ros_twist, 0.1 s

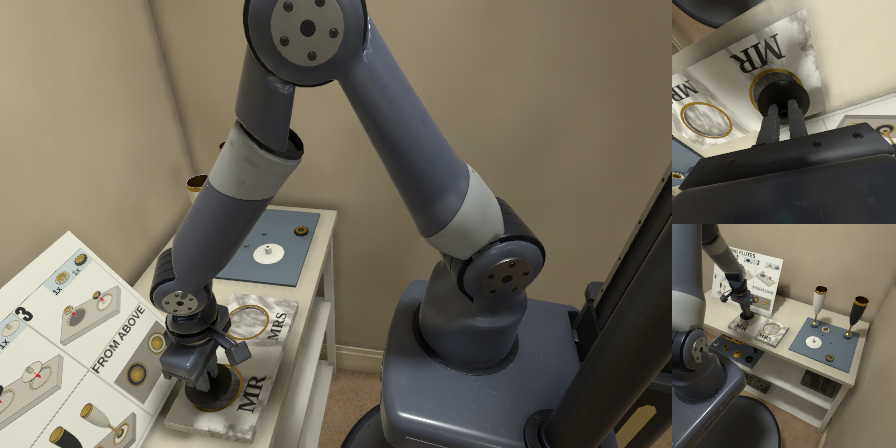R 448 154 64, 9 0 -100, 0 100 0, 15. Base. Camera 142 444 638, 22 -77 -60, -96 -27 -2

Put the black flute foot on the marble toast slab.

twist: {linear: {x: -0.007, y: -0.030, z: 0.013}, angular: {x: 0.00, y: 0.00, z: 0.00}}
gripper: {position: 0.000}
cmd_vel: {linear: {x: 0.000, y: 0.000}, angular: {z: 0.00}}
